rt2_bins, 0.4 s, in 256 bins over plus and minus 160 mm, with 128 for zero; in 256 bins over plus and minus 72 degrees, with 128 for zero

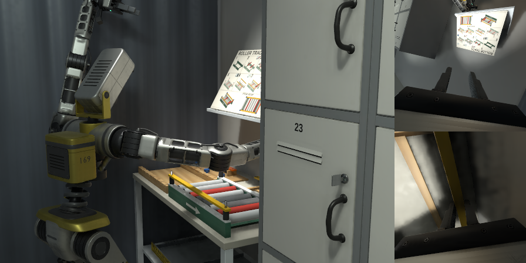R 559 -560 33, 25 -12 -96, 87 -40 28, 21. L 312 43 757, 40 -87 -28, 88 45 -13, 41. Camera -979 -1347 551, 76 63 -16, 63 -77 -1

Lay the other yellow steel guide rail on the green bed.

0 75 150 142 128 128 128 255 128 128 128 128 128 128 161
